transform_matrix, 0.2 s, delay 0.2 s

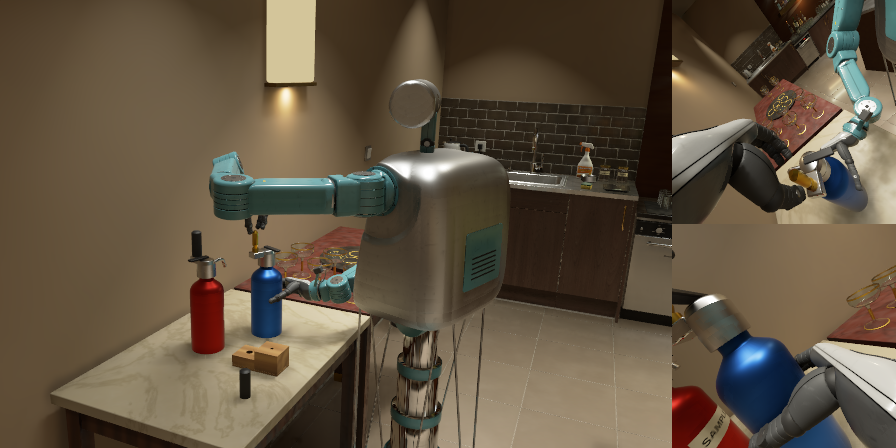R 455 172 984, 39 89 -24, 92 -40 0, 90, tips 16 -6 124, 21 100 126, 4 98 125. L 455 220 1207, 0 -3 -100, -33 94 -3, 40, tips 15 -20 124, 24 -75 126, 7 -75 125. Base. Camera -866 1311 1668, 65 -71 -25, -73 -68 3
right matrix: 0.095 0.918 0.385 0.455 0.220 -0.397 0.891 0.172 0.971 0.000 -0.239 0.984; gripper: 0.090; thumb: 0.016 -0.006 0.124; index: 0.021 0.100 0.126; middle: 0.004 0.098 0.125
left matrix: -0.942 -0.334 0.000 0.455 -0.334 0.942 -0.030 0.220 0.010 -0.028 -1.000 1.207; gripper: 0.040; thumb: 0.015 -0.020 0.124; index: 0.024 -0.075 0.126; middle: 0.007 -0.075 0.125
base: 0.000 0.000 0.000

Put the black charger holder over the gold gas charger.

right matrix: 0.097 0.918 0.385 0.455 0.222 -0.397 0.890 0.170 0.970 0.000 -0.242 0.981; gripper: 0.075; thumb: 0.014 0.032 0.126; index: 0.020 0.077 0.129; middle: 0.005 0.080 0.125
left matrix: -0.986 -0.105 -0.128 0.417 -0.108 0.994 0.015 0.268 0.125 0.029 -0.992 1.212; gripper: 0.044; thumb: 0.015 -0.017 0.124; index: 0.024 -0.076 0.125; middle: 0.007 -0.077 0.125
